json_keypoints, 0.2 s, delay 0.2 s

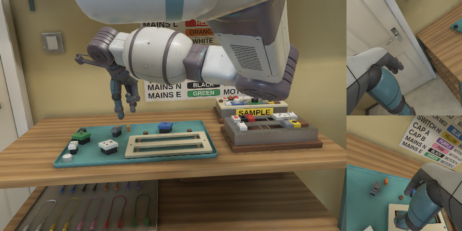R 721 -56 125, 0 0 -100, 92 -39 0, 36, tips 22 19 153, 21 97 155, 8 54 92. L 460 575 291, 0 1 -100, -100 0 0, 119, tips 21 14 152, 30 -130 154, 6 -130 154. Base. Camera -235 -196 396, 95 -2 -30, -3 -100 -4
{"right": {"points": [721.7, -56.3, 245.1, 695.6, -45.0, 125.2, 747.3, -66.9, 125.0], "thumb": [21.6, 19.1, 153.0], "index": [21.2, 97.0, 154.6], "middle": [8.5, 54.4, 92.5]}, "left": {"points": [460.4, 574.7, 411.2, 390.4, 575.4, 291.5, 529.4, 575.4, 290.9], "thumb": [21.4, 13.5, 151.9], "index": [29.9, -129.6, 153.6], "middle": [5.8, -130.1, 154.5]}, "base": [0.0, 0.0, 0.000]}

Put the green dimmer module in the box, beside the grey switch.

{"right": {"points": [742.8, 61.9, 235.4, 718.3, 75.9, 115.4, 768.3, 49.4, 115.4], "thumb": [21.6, 18.9, 153.0], "index": [21.0, 96.1, 154.6], "middle": [8.5, 54.4, 92.6]}, "left": {"points": [460.0, 575.0, 410.6, 390.2, 575.4, 290.8, 529.2, 575.4, 290.4]}}
